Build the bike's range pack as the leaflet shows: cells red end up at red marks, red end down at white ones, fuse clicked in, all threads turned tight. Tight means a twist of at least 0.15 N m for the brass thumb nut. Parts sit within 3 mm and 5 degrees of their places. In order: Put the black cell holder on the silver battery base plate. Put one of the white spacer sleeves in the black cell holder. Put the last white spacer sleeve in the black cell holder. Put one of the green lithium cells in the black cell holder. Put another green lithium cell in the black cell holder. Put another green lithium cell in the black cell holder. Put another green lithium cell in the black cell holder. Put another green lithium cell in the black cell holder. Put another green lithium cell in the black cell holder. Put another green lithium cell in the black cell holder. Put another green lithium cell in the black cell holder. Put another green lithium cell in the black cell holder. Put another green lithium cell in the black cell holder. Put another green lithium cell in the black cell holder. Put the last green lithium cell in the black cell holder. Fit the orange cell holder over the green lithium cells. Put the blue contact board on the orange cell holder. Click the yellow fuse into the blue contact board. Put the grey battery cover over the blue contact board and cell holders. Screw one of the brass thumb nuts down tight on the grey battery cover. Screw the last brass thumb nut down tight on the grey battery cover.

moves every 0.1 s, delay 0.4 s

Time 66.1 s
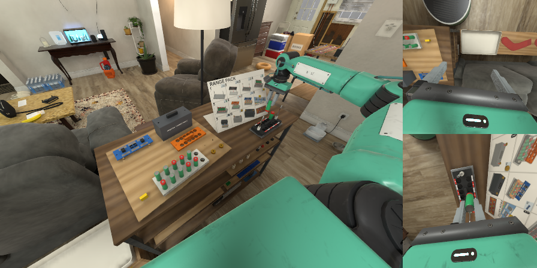C545 R595611413499600499442500582020e625555325 L378564265500600500411500454110e347529180 E472545

R499523500501500500500
R499519499
R499510499
hold
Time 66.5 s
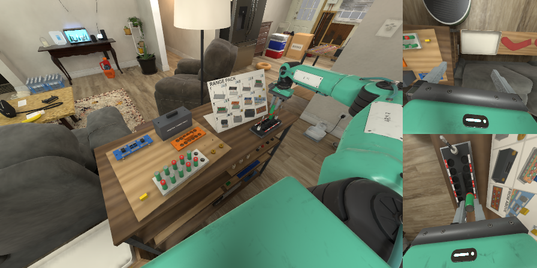C545 R606625420500600499442501582020e621557330 L378564265500600500411500454110e347529179 E472545

hold
hold
hold
hold
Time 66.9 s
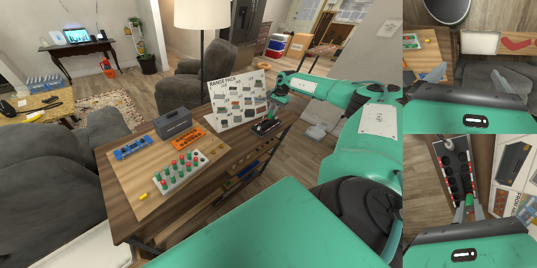C545 R606633421500600500442500582020e620559331 L378564265500600500411500454110e347529180 E472545

R499498498
hold
R499498498
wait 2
R500499499
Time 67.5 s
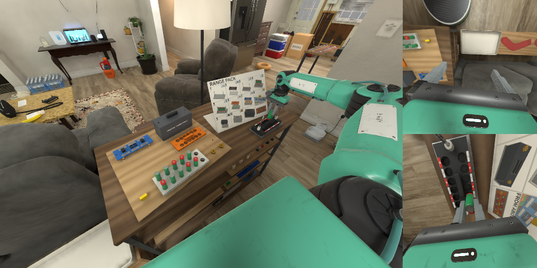C545 R606633421500600500442500582020e620559331 L378564265500600500411500454110e347529180 E472545

R500501499
R500502499500500499500
R500503499
R500504499
R500505498
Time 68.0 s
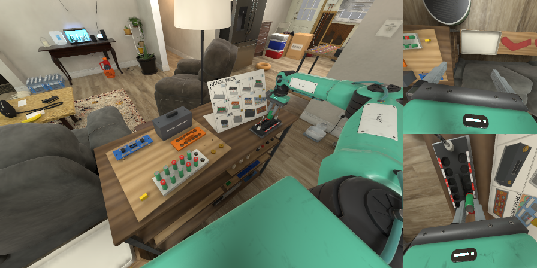C545 R606633421500600500442500582020e620559331 L378564265500600500411500454110e347529180 E472545

R500504498
R499504499
R499504499
R500504499
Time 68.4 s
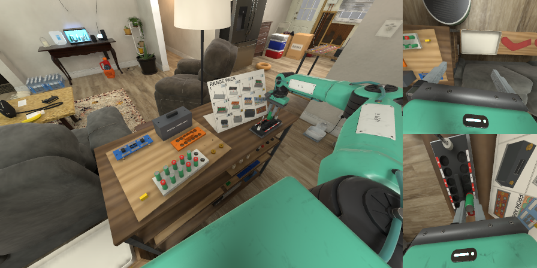C545 R606636421501600500442501582020e620560331 L378564265500600500411500454110e347529180 E472545

R500504499e496498503
R499503499
hold
R500500498
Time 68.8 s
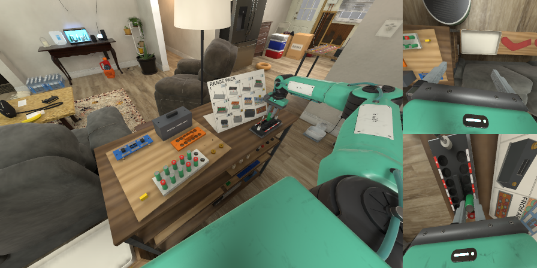C545 R606638421501600500442501582020e620560332 L378564265500600500411500454110e347529180 E472545

hold
hold
R500499499500500500500
hold
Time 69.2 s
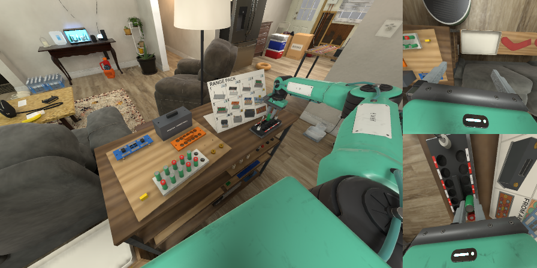C545 R606640421501600500442501582020e619560332 L378565265500600500411500454110e347529180 E472545

hold
hold
R500499499500500500510
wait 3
R500496499
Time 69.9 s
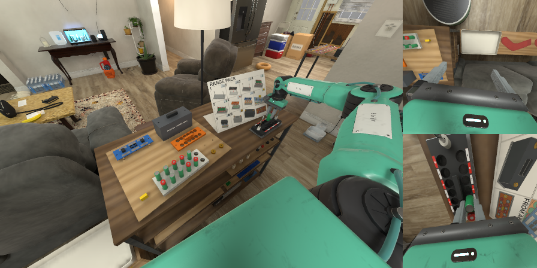C545 R606640421501600500442501582022e619560332 L378565265500600500411500454110e347529180 E472545

R500487498
R499476497
R494466494
R487460490
R476463482
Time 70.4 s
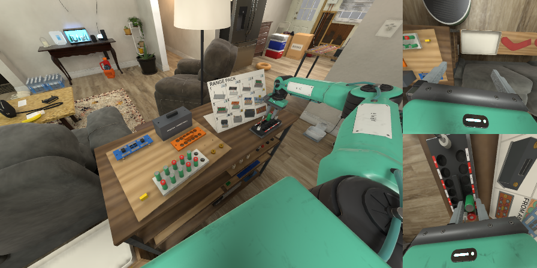C545 R606639421501600500442501582030e619560332 L378564265500600500411500454110e347529180 E472545

R467470475
R462478471
R459484469500500500503
R458489468
